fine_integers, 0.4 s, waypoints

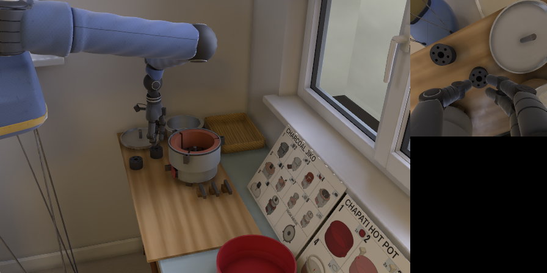R 650 134 857, 0 0 -100, 70 71 0, 28, tips 0 -25 176, 15 25 178, -15 25 179. Camera -96 -1410 1847, 47 73 -50, 84 -54 1
65011,13356,85663,-11871,-29053,44,2781,0,-2539,17632,1517,2463,17790,-1517,2522,17854

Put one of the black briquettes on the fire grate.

65059,13370,85146,-11871,-29045,41,5523,0,-4239,17632,1517,4163,17790,-1517,4122,17754
